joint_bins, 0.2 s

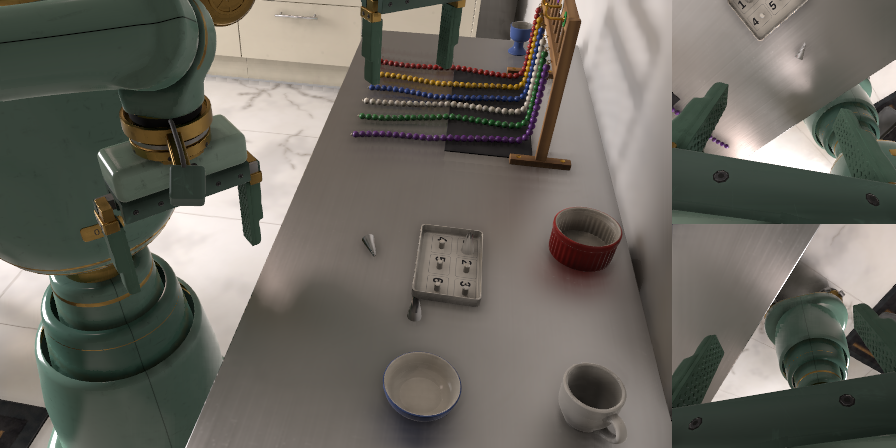R joints 118 6 -95 84 -107 109 -138, 474 28 198, 0 0 -100, 0 -100 0, 110. L joints 6 127 16 118 158 -96 54, 385 350 270, 2 -2 -100, -11 -99 2, 90. Torso joints 278. Camera 906 -99 582, -65 43 -63, 55 83 0

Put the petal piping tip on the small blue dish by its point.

128 128 128 129 128 128 129 255 107 116 142 127 109 143 104 185 128
